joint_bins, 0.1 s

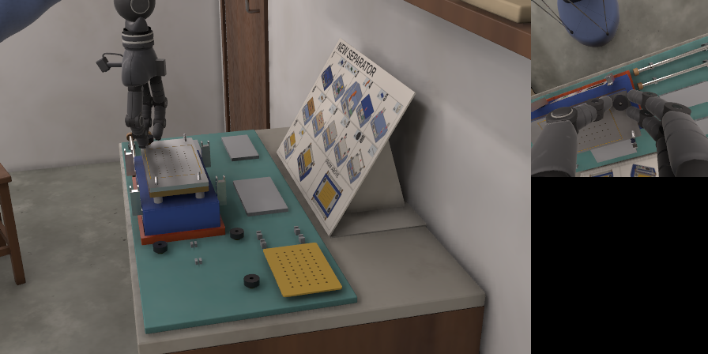R joints 123 11 -101 115 -72 27 125, 575 116 136, 0 0 -100, 35 94 0, 23, tips 0 -24 176, 15 22 178, -15 23 178. Torso joints 525. Base. Camera 577 -1286 650, 15 90 -41, 98 -18 -2

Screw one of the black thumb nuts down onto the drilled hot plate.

130 128 126 128 130 129 90 40 128 128 128 128 128 128 128 128 128 128 128 128 128
